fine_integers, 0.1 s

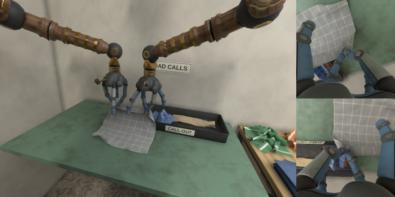R 665 -22 146, 0 0 -100, 68 74 0, 0, tips 0 -8 179, 115 0 177, 0 11 180, -115 0 177. L 663 168 146, -1 0 -100, -38 93 0, 0, tips 0 6 179, 116 0 177, 1 -14 180, -115 0 177. Base. Camera -42 -196 485, 90 22 -36, 26 -96 6
66501,-2164,14598,-11390,-29271,8,0,0,-830,17921,11507,-27,17670,-15,1081,17983,-11519,2,17693,66317,16814,14556,6050,-30772,-16,38,0,614,17943,11586,36,17687,87,-1385,17954,-11529,-13,17689,0,0,0

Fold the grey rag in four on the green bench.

66718,-2158,14646,-11398,-29303,-14,28,0,338,17224,11583,-27,17662,-29,-621,16961,-11527,2,17686,66606,16826,14587,6076,-30810,-15,0,0,-529,17288,11632,36,17669,36,345,16948,-11527,-13,17655,-1,3,-4
